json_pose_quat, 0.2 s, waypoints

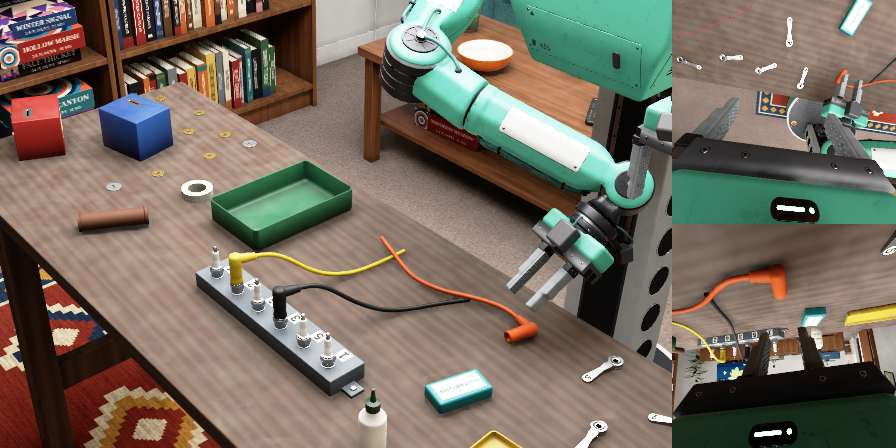R 480 208 85, 74 -18 -65, 18 98 -7, 35. L 471 403 320, 0 0 -100, 0 -100 0, 110. Camera 1405 884 924, -54 -64 -54, -77 64 0
{"right": {"position": [0.480, 0.208, 0.085], "rotation": [0.415, 0.068, 0.905, -0.071], "gripper": 0.035}, "left": {"position": [0.471, 0.403, 0.320], "rotation": [0.001, 1.000, 0.000, -0.001], "gripper": 0.110}}

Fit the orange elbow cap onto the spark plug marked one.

{"right": {"position": [0.478, 0.212, 0.068], "rotation": [0.427, 0.106, 0.896, -0.052]}, "left": {"rotation": [0.001, 1.000, 0.000, 0.000]}}
